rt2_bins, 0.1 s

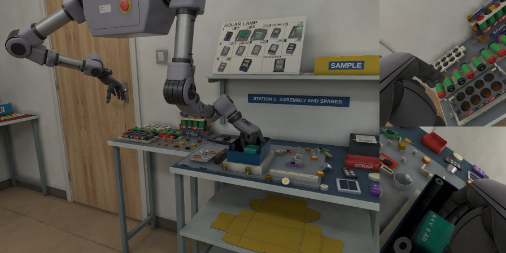R 294 -369 67, 7 -7 -100, -1 -100 7, 51, tips 15 14 124, 23 80 126, 5 80 125, -12 43 56, -28 40 51. L 274 360 248, 0 0 -100, -100 0 0, 96, tips 15 12 123, 26 -105 124, 5 -106 125, -16 -106 122, -40 -102 103. Base. Camera -865 -692 451, 86 46 -23, 47 -88 -3

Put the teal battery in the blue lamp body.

0 128 128 126 128 128 128 160 128 128 128 128 128 128 128 128 128 128 128 128 128 128 128 128 128 128 128 128 128 0 128 128 128 128 128 128 128 128 128 128 128 128 128 128 128 128 128 128
